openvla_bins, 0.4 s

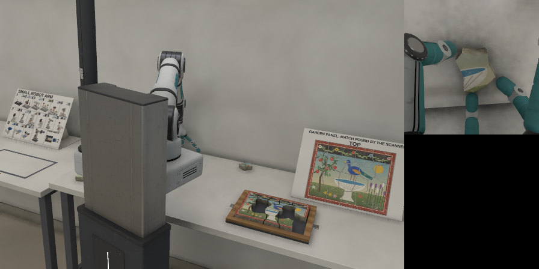R -135 82 1909, -5 94 33, -13 -33 93, 66, tips 0 -41 147, 111 -36 131, 24 33 147, -24 33 146, -112 -36 129. Base. Camera 746, 5 -94 -33

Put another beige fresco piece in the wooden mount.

129 129 127 128 128 128 106 128 128 128 128 128 128 128 128 128 128 128 128 128 128 128 128 128 128
